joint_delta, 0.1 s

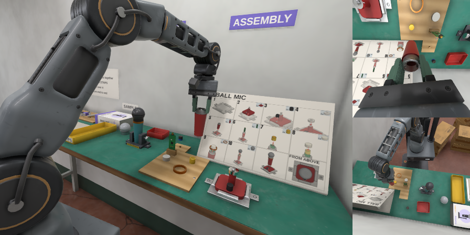R joints 24 24 75 0 81 -27, 517 -200 210, 1 0 -100, -6 100 0, 37. Torso joints 377. Base. Camera -63 -305 319, 92 31 -25, 34 -94 7

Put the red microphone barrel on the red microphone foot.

R558475530494498428464 B500500500
